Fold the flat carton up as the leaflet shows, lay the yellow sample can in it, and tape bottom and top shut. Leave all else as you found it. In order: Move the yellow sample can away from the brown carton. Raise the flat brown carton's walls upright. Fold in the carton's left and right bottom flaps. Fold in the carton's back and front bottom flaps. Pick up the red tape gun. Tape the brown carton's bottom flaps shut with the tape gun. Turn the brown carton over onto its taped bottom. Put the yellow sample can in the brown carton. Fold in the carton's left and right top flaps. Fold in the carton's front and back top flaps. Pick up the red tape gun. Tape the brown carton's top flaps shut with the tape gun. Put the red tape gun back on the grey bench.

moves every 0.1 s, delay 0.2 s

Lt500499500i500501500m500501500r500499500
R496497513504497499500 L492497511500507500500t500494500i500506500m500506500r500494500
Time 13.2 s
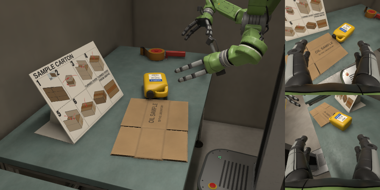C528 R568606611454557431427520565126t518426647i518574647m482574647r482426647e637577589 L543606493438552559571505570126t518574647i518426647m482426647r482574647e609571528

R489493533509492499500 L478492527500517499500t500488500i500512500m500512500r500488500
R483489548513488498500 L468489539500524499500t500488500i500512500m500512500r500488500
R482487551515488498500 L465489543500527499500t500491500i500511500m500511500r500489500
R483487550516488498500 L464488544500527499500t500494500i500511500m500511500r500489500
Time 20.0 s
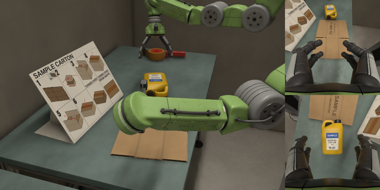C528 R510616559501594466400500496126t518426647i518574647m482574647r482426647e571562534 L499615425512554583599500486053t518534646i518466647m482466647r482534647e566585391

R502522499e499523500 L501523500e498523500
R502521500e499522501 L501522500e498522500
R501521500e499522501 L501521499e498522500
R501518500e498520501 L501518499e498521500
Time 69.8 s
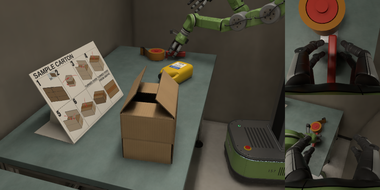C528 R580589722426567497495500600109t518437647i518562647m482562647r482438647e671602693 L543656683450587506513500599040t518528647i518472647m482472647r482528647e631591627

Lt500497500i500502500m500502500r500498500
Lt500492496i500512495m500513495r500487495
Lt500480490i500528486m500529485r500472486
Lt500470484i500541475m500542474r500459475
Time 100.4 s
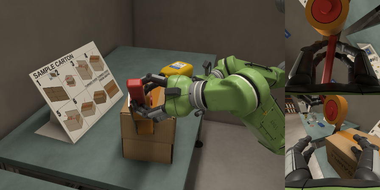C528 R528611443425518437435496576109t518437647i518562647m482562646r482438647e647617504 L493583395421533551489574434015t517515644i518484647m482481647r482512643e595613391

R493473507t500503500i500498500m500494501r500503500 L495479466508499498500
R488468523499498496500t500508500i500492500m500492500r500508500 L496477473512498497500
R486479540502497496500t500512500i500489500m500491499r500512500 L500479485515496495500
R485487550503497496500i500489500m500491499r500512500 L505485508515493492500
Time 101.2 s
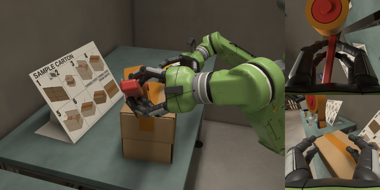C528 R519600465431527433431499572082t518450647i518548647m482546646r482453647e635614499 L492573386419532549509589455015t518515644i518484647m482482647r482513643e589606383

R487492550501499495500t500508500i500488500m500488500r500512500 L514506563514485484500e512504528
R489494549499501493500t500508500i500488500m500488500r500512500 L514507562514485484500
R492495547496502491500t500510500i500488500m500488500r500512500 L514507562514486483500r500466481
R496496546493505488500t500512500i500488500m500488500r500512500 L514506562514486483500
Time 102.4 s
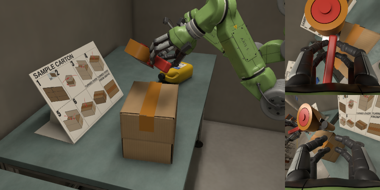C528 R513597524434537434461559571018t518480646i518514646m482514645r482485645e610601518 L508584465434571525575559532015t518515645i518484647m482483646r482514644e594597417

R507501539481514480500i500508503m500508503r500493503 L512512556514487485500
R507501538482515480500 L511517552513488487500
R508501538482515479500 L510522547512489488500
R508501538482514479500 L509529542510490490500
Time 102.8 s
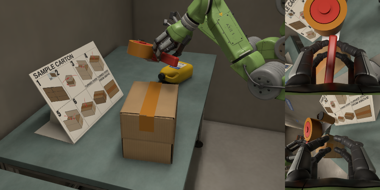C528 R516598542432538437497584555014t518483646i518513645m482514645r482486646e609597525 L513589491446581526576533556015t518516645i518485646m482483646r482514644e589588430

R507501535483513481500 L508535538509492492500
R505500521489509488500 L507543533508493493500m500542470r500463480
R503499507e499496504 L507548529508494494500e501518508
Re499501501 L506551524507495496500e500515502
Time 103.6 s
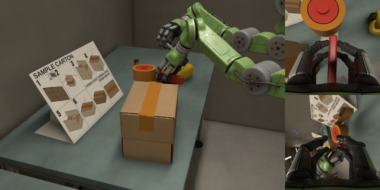C528 R519599558431542441532591528020t518482646i518518647m482518647r482482647e607589534 L519626521461587531566504575015t518517646i518486645m482485645r482516645e588591441

L501535506503499500500
L500529501
L500525498502500501500
L500520497
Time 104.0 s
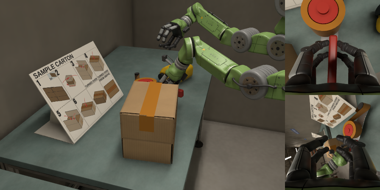C528 R519599558431542441532591528020t518482646i518518647m482518647r482482647e607590534 L521644526463587531564500577015t517517646i518486645m482485645r482516645e588596443

L500515497
L500512498
L500511498
L501507498
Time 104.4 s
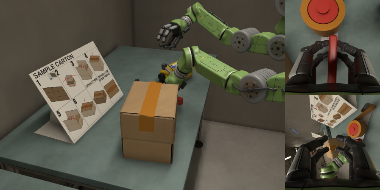C528 R519599558431542441532591528020t518482646i518518647m482518647r482482647e607590534 L521653526463587532564499577015t517517646i518486645m482485645r482516645e588599442

L501503498499500501500t501478490i500531481m500532482r500469485
Lt500492497i500512495m500512495r500489496e500506501
Lt500501500i500500501m500499500r500500501
Lt500502500i500499500r500501500
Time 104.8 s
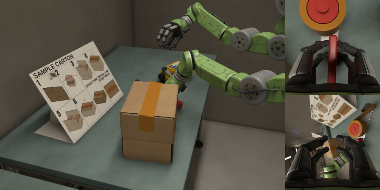C528 R519599558431542441532591528020t518482646i518518647m482518647r482482647e607590534 L520655526462587532564500577016t518517646i518485645m482485645r482516646e589600442

Lt500502500i500499500m500499500r500501500
L501499499t500502500i500499499m500499499r500501499
Lt500505500i500494500m500495500r500505500
Lt500509500i500488500m500489500r500511499
Lt501508500m500490501r500510500
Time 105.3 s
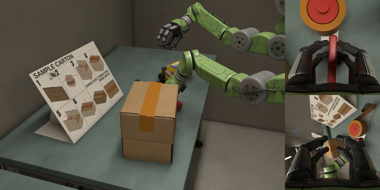C528 R519599558431542441532591528020t518482646i518518647m482518647r482482647e607590534 L520655526462587532564500577021t518520646i518482646m482482646r482519646e589600442

hold
hold
hold
hold
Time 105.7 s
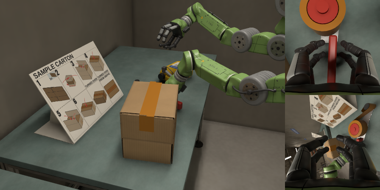C528 R519599558431542441532591528020t518482646i518518647m482518647r482482647e607590534 L520655526462587532564500577041t518529646i518472646m482472646r482528646e589600442

hold
hold
hold
R500499497 L501499499
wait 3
L501481499
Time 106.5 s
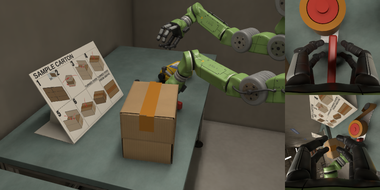C528 R519599558431542441532591528020t518482646i518518647m482518647r482482647e607590534 L521656526462587532564500577042t518529646i518471646m482471646r482529646e589600442

L501462499501500500500
L500452497
L500454493502500498500t500498500i500502500m500502500r500498500e496490499
L498451488503499496500t500492500i500507500m500508500r500492500e494490497
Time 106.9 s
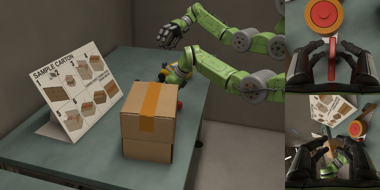C528 R519599558431542441532591528020t518482646i518518647m482518647r482482647e607590534 L521648526462586532564500577042t518529646i518471646m482471646r482529646e589599442

L496450483504499494500t500489500i500511500m500511500r500489500
L495451477506498493500t500497499i500504499m500505499r500496499
L494453472507498492500t500487496i500519494m500519493r500481494
L493456465508498491500t500498501i500502501m500502501r500498501
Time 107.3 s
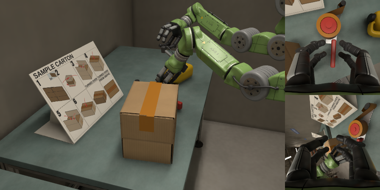C528 R519599558431542441532591528020t518482646i518518647m482518647r482482647e607589534 L520628521465587536563493577031t518522646i518476646m482477646r482523646e587595440

L491461460509499490500i500501502m500500502r500499502
L490468454509499489500t500497500i500505500m500505500r500495500
L489472449509498489500t500501500i500498501m500497501r500502501
L488478443510498488500t500501500
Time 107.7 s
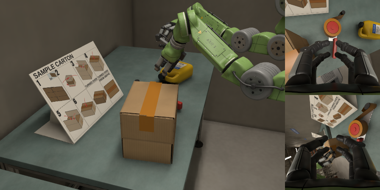C528 R519599558431542441532591528020t518482646i518518647m482518647r482482647e607590534 L517610508475585545560477577017t518517646i518484646m482485646r482516646e584590432

L487483438510498488500
L486488434510498488500i500498501e491494469
R500499496500499500500 L486489432511498487500
R498504482500492500500 L485491431511498487500
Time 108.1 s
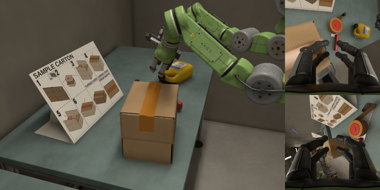C528 R519599558431542441532591528020t518482646i518518647m482518647r482482647e607590534 L512601486487581557552457574019t518517646i518483646m482483646r482517646e581586419

R495510467500485500500 L485493431511498487500
R493514459500482500500 L485497432511498488500
R492514458500481500500 L486503433511497488500e482489471
R492513458500481500500 L487510435511497488500
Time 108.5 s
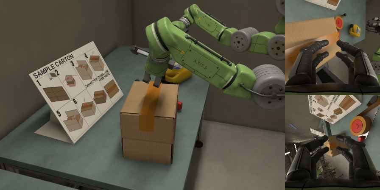C528 R518601551438542434528591531020t518482646i518518647m482518647r482482647e605589534 L506597458499572569540437567020t518518646i518482647m482482647r482518647e577581407

R493513459500481500500e480499496 L488516438511498488500
R494513459500481500500 L488522439511498488500e475493469
R493513459500481500500 L488526441511498488500e472497467
R493513459500481500500 L488529443510497488500
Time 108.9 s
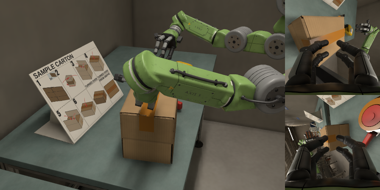C528 R515607533459542419519591537020t518482646i518518647m482518647r482482647e598588532 L500601431508559580525421556020t518518646i518482647m482482647r482518647e570577394

R493512461500483500500 L489529446509497489500
R496506475500489500500 L494518465506498494500
R500502491 L500506486502499498500
hold
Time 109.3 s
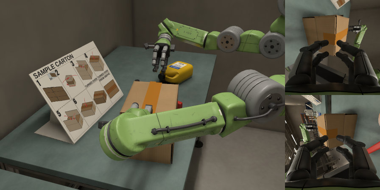C528 R512613515482542411508591541020t518482646i518518647m482518647r482482647e588586529 L494612408514544589509410543020t518518646i518482647m482482647r482518647e557573379

L503498503
hold
hold
L500501500
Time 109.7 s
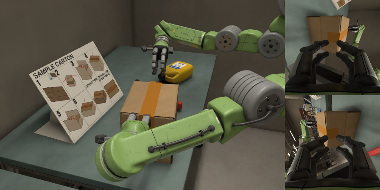C528 R512613513485542410507591541020t518482646i518518647m482518647r482482647e587586528 L494614404515542590507409541020t518518646i518482647m482482647r482518647e555572377

R500500500
R501500501 L501499501
hold
L502499501
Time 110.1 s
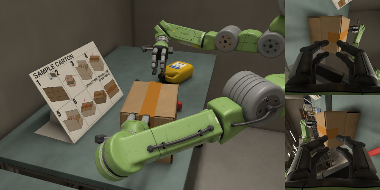C528 R511614513485542410507591541020t518482646i518518647m482518647r482482647e586586529 L493614404515542590507409541020t518518646i518482647m482482647r482518647e555573377

hold
R500506496499500500500e498499501 L503506505502500500500e500510502
R499519488495500501500e498498499 L504519513505500499500e501524505
R499530481491499502500 L506530521509500498500
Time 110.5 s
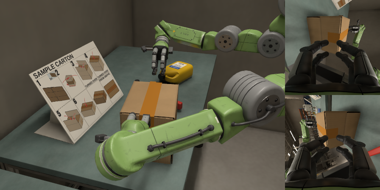C528 R511614513485542410507591541020t518482646i518518647m482518647r482482647e586586529 L494614405514542590507409541020t518518646i518482647m482482647r482518647e555573377

R498534479490499502500 L506534524510499499500
R498533479490500502500 L506533523510499499500
R499529481491501501500 L506529521509499499500
R499523482493501501500 L506522518507499499500
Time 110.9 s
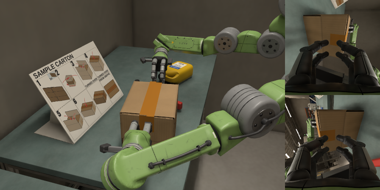C528 R510625506486532406505595531020t518482646i518518647m482518647r482482647e585589527 L495625412515532594505405531020t518518646i518482647m482482647r482518647e556584379

R499515485496500501500 L506515516504499500500
R500508487498500501500 L504508513502500500500
R500502489 L503502511501500500500
R501501490 L503500510
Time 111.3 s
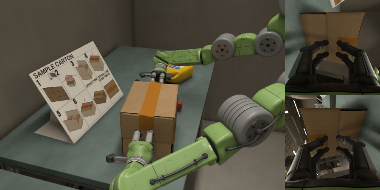C528 R509635499485521403503598521020t518482646i518518647m482518647r482482647e583594526 L497635420515522597503402521020t518518646i518482647m482482647r482518647e556591382

R500499491 L503499510
R500499492 L503498508
L502499505
R501496496500500503500t500498502 L502496504501500503500
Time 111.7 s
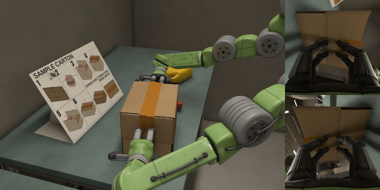C528 R509636495485521403503598521019t518483646i518518647m482518647r482482647e583595524 L498636424515521597503402520020t518518646i518482647m482482647r482517646e557593384

R501487496499499510500t500497502 L502487504504500509500t500502501r500504502e508507503
R502479496498498516500 L502479504507500515500
R502475496497498519500t500494503r500497501 L502475504508501517500t500504502r500507503
R502479496497498520500t500493503 L502478504508501519500t500505502
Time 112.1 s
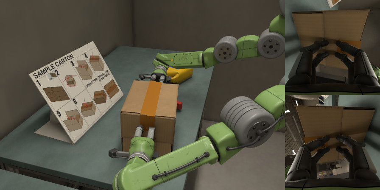C528 R508633494483519403497598520015t518486645i518518647m482518647r482484646e585596523 L498633425514519597509402518017t518515645i518482647m482482647r482514645e559594385

R501486496497497522500t500492504r500496501 L502485504509502520500r500508503
R501492495497497524500t500491504 L502492504510503522500t500505502r500509503
R500494495497496525500t499490504 L500494505511503523500t500505502r500509504
R500496495499496525500 L501495505510503524500t500505502r500509504
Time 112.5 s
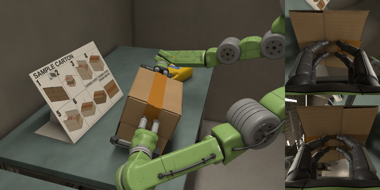C528 R508625494481510402468594516016t519486645i518518647m482518647r482483646e587597522 L498625425512511599535406506018t518516646i518482647m482482647r482514645e561595385

R501497495501497527500t499491503 L501496505508502526500t500505502r500509504
R502499494503497529500r500501500 L502497505506501529500r500509503
R502500494504498530500t499492502 L502498505505501530500r500509503
R501501495505498529500 L502499505505501528500r500509503
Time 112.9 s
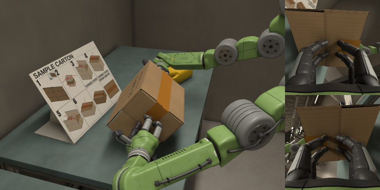C528 R508623494482501402436576512019t519482647i518518647m482518647r482480647e585599523 L498623425514501599565424492021t518519647i518482647m482483646r482517646e559595384

R501502495505499526500t499494502 L501500505505500526500
R501503494505499525500 L501501505504499524500t500501500r500508503
R501504494505500524500t499497502 L501502505504499524500
R501503494505500524500 L502502505504499524500m500498501
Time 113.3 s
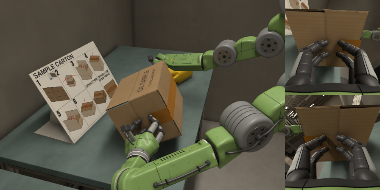C528 R508623494484499401411543514023t518479647i518518647m482518647r482481647e584600523 L498623425516500599589457486022t518520648i518482647m482483646r482518646e558597384

R501504495505500523500t499498501 L502501505504500524500t500500499
R501504495506500523500 L502501505504500523500t500499500
R501504495505501524500t499498501e503513496 L502501505505499523500e500502502
R501504495505501524500t499499501 L502502505505499523500t500498500
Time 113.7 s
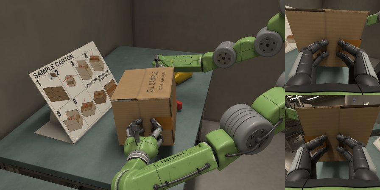C528 R508624494485498401402509515022t518480647i518518647m482518647r482482647e584602523 L498625425516501599598491484022t518520647i518482647m482483646r482518646e558598384

R501504495505501523500 L502502505505500524500m500497501
R500503495505501524500t500499501 L502501505505500524500
R500503495505500524500 L503502505505500523500r500507503
R500504495506499523500 L502502505504501524500
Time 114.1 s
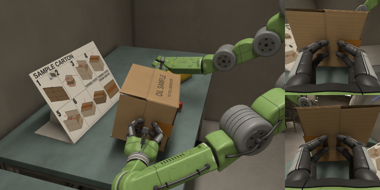C528 R508626494485499401404475515021t518481647i518518647m482518647r482482647e585605523 L498626425515501599596525485020t518519647i518482647m482483646r482518647e558599384

R500505496508497523500 L502503504501504524500
R500506496509496523500 L501504504499506524500m500496502
R500507497510495523500t499499501 L501505504498507524500i500499500
R500507498511494523500t499500501 L502506503498507525500r500504501
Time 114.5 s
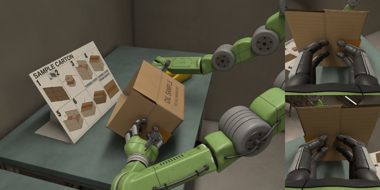C528 R508628494488502401418443509020t519481647i518517646m482518647r482482647e583605524 L498628425517503599581557484020t518518647i518483647m482484646r482519647e557599384

R501506498511494523500t500502500i500504502 L502505503498507525500i500497501m500493503r500501500
R502507498511495523500t500502499i500506503 L503506502497507525500i500497501r500495498
R502509498512496524500i500507503m500503501 L503509502495506526500i500497501m500492503r500494498
R501511499513496524500i500508504 L503512502495504527500i500497501m500491503
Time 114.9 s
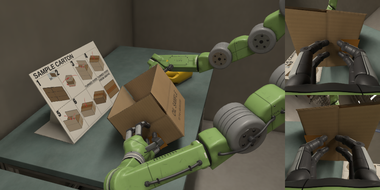C528 R508631494493513401441419493017t518480648i518513645m482516646r482482647e580603524 L497631425523513597554580476019t518518647i518484646m482485645r482524649e554597384

R501512499514497524500i500509504 L503512502495504528500r500497499
R502513499513498522500i500510504m500504502 L503513502495503525500i500496501m500490503
R502514498510498516500i500511504 L503514502495502518500
R501515498508499511500i500512504 L503516502495501513500
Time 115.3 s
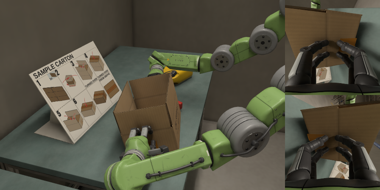C528 R508636494492528404473407475016t518482647i518513645m482517646r482482647e583606523 L498636425521528594519593468019t518518647i518483646m482485646r482519647e558602386

R501516498508500509500i500512503m500504501 L502516502495501511500m500489504
R501513498506500507500i500513503 L502513502496501508500
R501508497 L503508503498501504500
Li500500501
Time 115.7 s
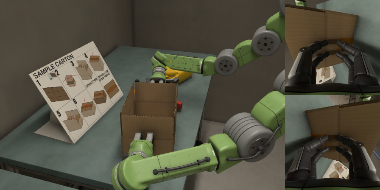C528 R509643495487538408491408463018t518482647i518516646m482518647r482482647e587609521 L497643424514539591497592461021t518518647i518481647m482483646r482518647e562607387

R500503496501501500500 Li500501500
Rm500500501
Ri500506503m500499500 Li500501500
R501501498m500498500 L502502501
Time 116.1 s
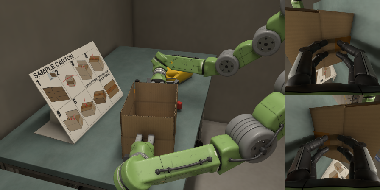C528 R509645495486540409494408461023t518482647i518520646m482520647r482482647e587610521 L498644424513540591494592460022t518518647i518481647m482481647r482518647e563608387

R502500505i500505503m500498499 L501501494i500501500m500493503
R503498511501502499500 L500498489499500499500m500494502
R504494515500504498500i500501501 L500494486500498497500m500499500
R507492514497507494500i500495498 L503492485501494493500m500506498
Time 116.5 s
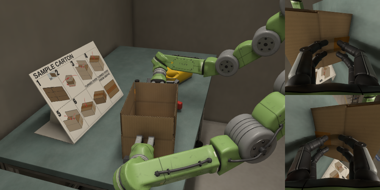C528 R509645497486540409494408461026t518482647i518524649m482519647r482482647e587610521 L497645422513540591494592460021t518518647i518481647m482476649r482518647e563607387

R508491511495512490500i500493498 L504490487502488489500
R508489509493516486500i500494498 L506489490502483485500m500506498
R508487506491520483500 L507488492503480482500
R509487505490522482500 L508487494504478480500
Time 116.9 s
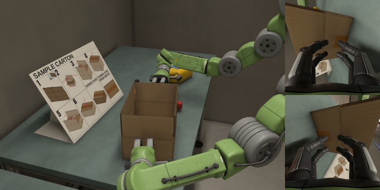C528 R511642502478538410478408467022t518482647i518520648m482518647r482482647e591612522 L498642416506538592511592462021t518518647i518482647m482480648r482518647e565608384

R509487504490523482500 L507486494505478479500
R509486504490522481500 L507486494505478479500
R509486504490522481500 L507486494505477479500
R509486504490523482500 L507486494504477479500
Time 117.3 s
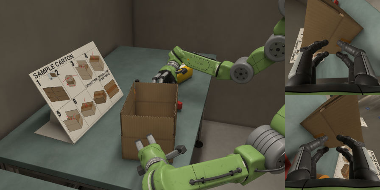C528 R514636504459534415448415491020t518482647i518518647m482518647r482482647e603617518 L500636414487534593547585476021t518518647i518482647m482482647r482518647e577615385

R509486504490523482500 L507486494504478479500
R509487506490522482500 L507486495504478480500
R509489512492520482500 L506486495504477480500
R511491521495518482500t500496500i500504500m500504500r500496500 L504486496502476481500t500504500i500496500m500496500r500504500
